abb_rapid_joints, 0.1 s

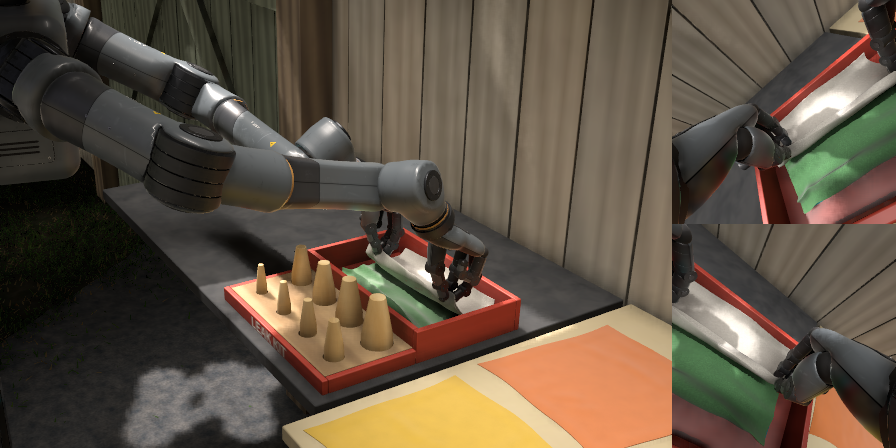R joints 49 68 -66 90 65 -41 28, 657 -322 62, -7 -1 -100, 97 22 -7, 0, tips 16 37 122, 24 50 125, 6 53 122, -14 43 56. L joints 64 4 -73 67 29 -83 91, 603 -133 60, -6 0 -100, -97 -23 6, 0, tips 18 -50 121, 25 -66 124, 6 -61 124, -14 -43 56. Torso joints 665. Base. Camera 113 -1460 722, 27 87 -40, 95 -30 0
T_ROB_R: MoveAbsJ [49.4,68.3,-65.7,89.8,65.1,-41.4,27.9], vmax, fine, tool0;
T_ROB_R: g_MoveTo 0.0;
T_ROB_R: Set_thumb [16.2,37.5,122.3];
T_ROB_R: Set_index [23.7,50.3,124.7];
T_ROB_R: Set_middle [5.6,52.6,121.7];
T_ROB_R: Set_ring [-13.6,42.7,56.1];
T_ROB_L: MoveAbsJ [64.3,4.3,-73.5,67.2,28.9,-82.9,91.1], vmax, fine, tool0;
T_ROB_L: g_MoveTo 0.0;
T_ROB_L: Set_thumb [17.8,-50.1,121.5];
T_ROB_L: Set_index [25.2,-65.6,123.9];
T_ROB_L: Set_middle [5.6,-60.9,123.9];
T_ROB_L: Set_ring [-13.6,-43.3,56.0];
Set_torso [664.5];
Set_base [0.0,0.0,0.0];

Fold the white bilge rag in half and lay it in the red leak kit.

T_ROB_R: MoveAbsJ [47.5,69.5,-65.1,91.9,64.3,-41.7,28.6], vmax, fine, tool0;
T_ROB_R: Set_thumb [18.9,52.1,116.7];
T_ROB_R: Set_index [22.7,38.3,119.5];
T_ROB_R: Set_middle [5.6,50.7,120.9];
T_ROB_R: Set_ring [-13.4,42.6,56.5];
T_ROB_L: MoveAbsJ [63.1,4.0,-74.1,68.4,28.6,-83.7,92.1], vmax, fine, tool0;
T_ROB_L: Set_thumb [18.6,-61.0,116.7];
T_ROB_L: Set_index [24.4,-59.5,122.2];
T_ROB_L: Set_middle [5.6,-54.3,121.0];
T_ROB_L: Set_ring [-13.5,-43.4,55.9];
Set_torso [665.4];
